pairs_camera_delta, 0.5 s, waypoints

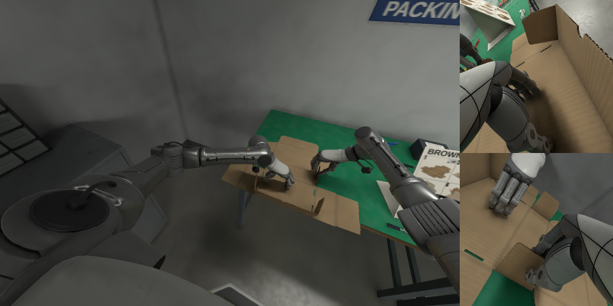R 418 87 787, -9 67 74, -89 -38 24, 8, tips 16 36 134, 25 59 136, 7 61 136, -11 62 132. L 218 148 776, 1 71 71, -97 -17 19, 75, tips 11 -6 134, 25 -96 135, 7 -97 135, -11 -97 132. Base. Head 27 45. Camera 1471, 0 -71 -71

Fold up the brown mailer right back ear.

R: position x=+9 y=+3 z=-1 rotation rx=-0.2 ry=-0.7 rz=+0.1 grip=-8 thumb thumb_x=+2 thumb_y=+18 thumb_z=-6 index index_x=-1 index_y=-12 index_z=-4 middle middle_x=+0 middle_y=-8 middle_z=-3 ring ring_x=+0 ring_y=-10 ring_z=-1 | L: position x=-1 y=+7 z=+8 rotation rx=-0.2 ry=-0.6 rz=+0.5 grip=+1 thumb thumb_x=+0 thumb_y=-2 thumb_z=+0 index index_x=+0 index_y=+0 index_z=+0 middle middle_x=-1 middle_y=-7 middle_z=+2 ring ring_x=+0 ring_y=+0 ring_z=+0 | base forward=+0 left=+0 turn_left=+0.0
